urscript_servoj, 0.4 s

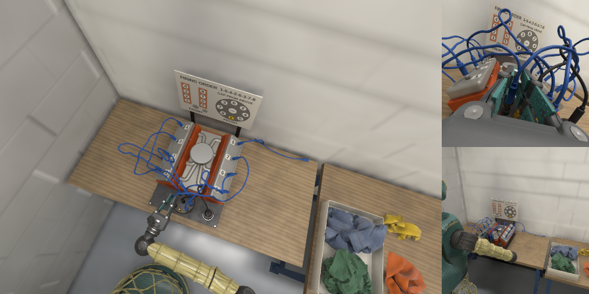R joints 43 28 92 117 -47 93 90, 664 31 227, 100 -7 1, -7 -100 -1, 15. Torso joints 823. Base. Camera 547 -199 1303, 39 10 -91, 37 -93 6
servoj([0.7550, 0.4850, 1.6003, 2.0498, -0.8177, 1.6205, 1.5646])
rq_move(220)
set_torso([0.823])
set_base([0.000, 0.000, 0.0000])

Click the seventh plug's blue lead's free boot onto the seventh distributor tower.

servoj([0.7470, 0.4828, 1.5922, 2.0319, -0.8160, 1.6122, 1.5810])
rq_move(255)
set_base([0.000, 0.000, -0.0002])
